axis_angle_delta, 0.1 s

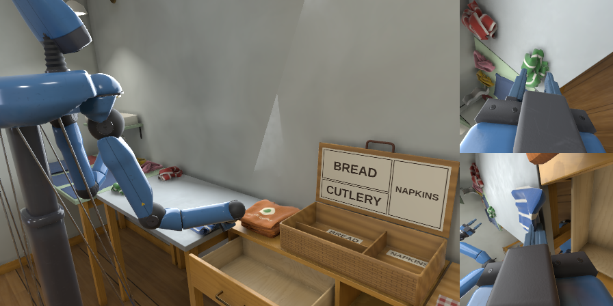R 487 -240 851, 17 78 -61, 1 -62 -79, 4. L 438 495 973, 38 27 -88, -85 -28 -45, 39. Base. Camera -356 -1269 1547, 66 71 -27, 72 -69 -7

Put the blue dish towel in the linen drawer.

right position: -0.6 -2.3 2.0; rotation: -0.94 -0.19 -0.29 6.0; gripper: 0.0
left position: 0.0 0.0 0.0
base: 0.0 0.0 0.0
